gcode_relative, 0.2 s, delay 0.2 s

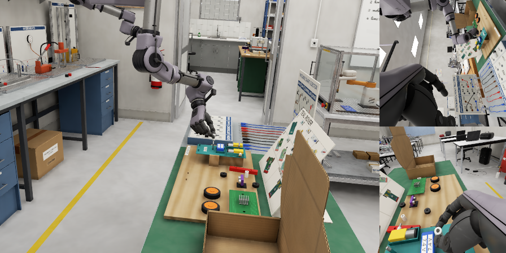R 221 -385 130, 33 -55 -77, -92 -39 -11, 2, tips 14 34 124, 21 57 125, 5 45 63, -12 43 55, -28 40 51. L 397 311 430, 75 -44 -50, 33 90 -30, 23, tips 15 -20 124, 23 -73 126, 5 -43 74, -11 -40 66, -27 -37 59. Base. Camera -695 -1337 597, 61 73 -31, 78 -62 6

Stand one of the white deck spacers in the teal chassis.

T1 G91 G1 X0.2 Y0.2 Z-6.0 A0.0 B0.0 C0.0 S0.0
T2 G91 G1 X0.0 Y0.0 Z0.0 A0.0 B0.0 C0.0 S22.4
